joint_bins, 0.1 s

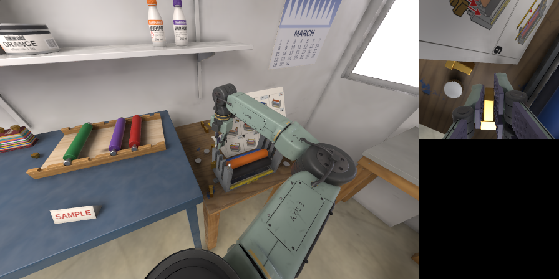R joints 72 99 -80 95 -80 96 81, 718 -204 911, 4 2 -100, -83 -55 -5, 10. Torso joints 615. Base. Head -15 39. Camera 238 -23 1355, 74 -21 -64, -27 -96 0

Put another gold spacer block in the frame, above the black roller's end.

130 132 132 125 132 132 126 0 128 128 128 128 128 128
